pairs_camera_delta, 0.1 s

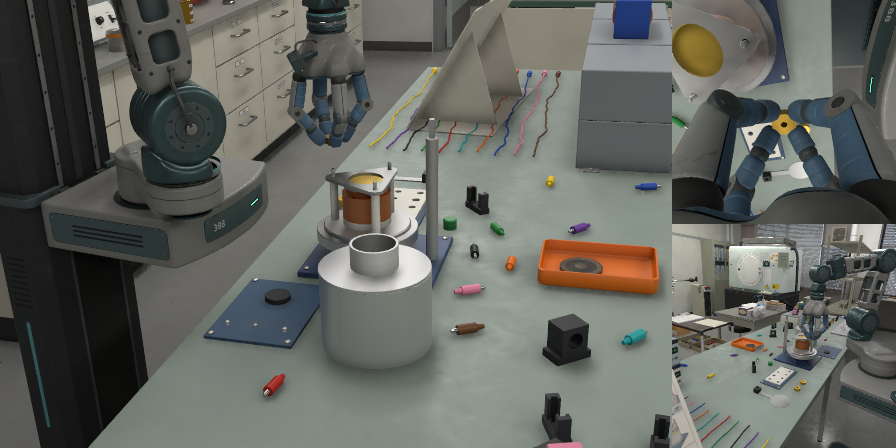R -7 -140 1363, 4 92 39, -31 -36 88, 19, tips 0 -18 156, 18 0 156, 0 19 156, -19 0 156. Base. Camera 567, -4 -92 -39

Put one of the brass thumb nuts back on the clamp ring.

position x=+1 y=+7 z=-31 rotation rx=-1.2 ry=-22.8 rz=-9.8 grip=-15 thumb thumb_x=+0 thumb_y=+10 thumb_z=-5 index index_x=-18 index_y=+0 index_z=-10 middle middle_x=+0 middle_y=-18 middle_z=-10 ring ring_x=+17 ring_y=+0 ring_z=-9 | base forward=+0 left=+0 turn_left=+0.0
